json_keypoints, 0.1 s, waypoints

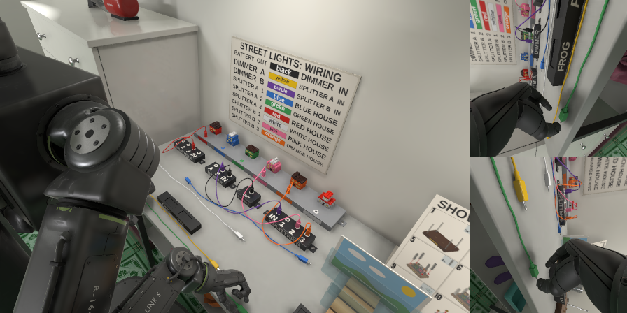R 159 -393 35, -16 -65 -75, 97 -24 0, 14, tips 13 21 104, 12 58 105, 5 37 62, -8 34 55, -18 33 50. L 278 79 33, 16 65 -74, -97 23 0, 15, tips 13 -20 104, 13 -58 105, 6 -36 63, -9 -34 55, -18 -33 50. Base. Camera -92 -499 701, 68 39 -62, 53 -85 5
{"right": {"points": [178.4, -315.6, 124.3, 142.4, -389.1, 34.9, 175.4, -397.2, 34.8], "thumb": [13.0, 20.9, 104.1], "index": [12.3, 57.9, 105.4], "middle": [5.3, 37.0, 61.6], "ring": [-8.4, 34.0, 55.4], "little": [-18.2, 33.0, 49.9]}, "left": {"points": [259.3, 1.2, 122.6, 261.4, 83.4, 33.4, 295.0, 75.4, 33.6], "thumb": [12.5, -20.3, 104.5], "index": [12.7, -58.4, 105.2], "middle": [5.6, -36.5, 62.7], "ring": [-8.6, -33.6, 55.4], "little": [-18.0, -32.9, 50.2]}, "base": [0.0, 0.0, 0.000]}

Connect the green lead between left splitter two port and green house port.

{"right": {"points": [179.7, -315.4, 114.9, 143.8, -388.9, 25.5, 176.7, -396.9, 25.3], "thumb": [13.7, 21.0, 104.1], "index": [12.9, 58.1, 105.3], "middle": [5.2, 37.2, 61.8], "ring": [-8.4, 34.1, 54.9], "little": [-17.7, 33.2, 49.2]}, "left": {"points": [259.3, 1.8, 114.0, 261.5, 83.9, 24.9, 295.1, 75.9, 25.0], "thumb": [12.5, -20.6, 103.6], "index": [12.1, -57.4, 105.0], "middle": [5.5, -36.5, 62.8], "ring": [-8.6, -33.5, 55.4], "little": [-18.0, -33.1, 49.9]}, "base": [0.0, 0.1, 0.001]}
